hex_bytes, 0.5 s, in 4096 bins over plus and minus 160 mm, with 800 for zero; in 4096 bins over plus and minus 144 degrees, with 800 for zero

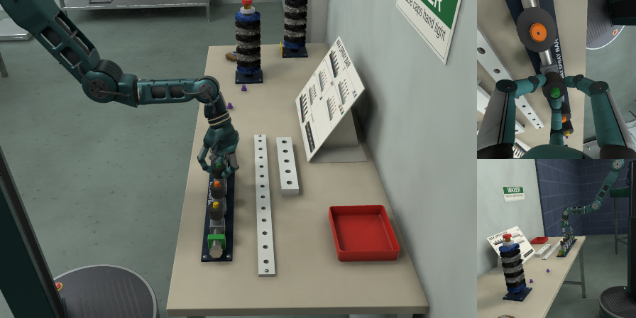R -86 788 1070, -16 98 14, -72 -21 66, 34, tips 0 -29 152, 19 11 152, -22 12 152. Base. Camera 895, -2 58 81, 100 3 0

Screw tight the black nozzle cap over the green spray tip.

7F97FE8097F874EB3BDEC80080B7F97E07FC7F98127F07EF800800800
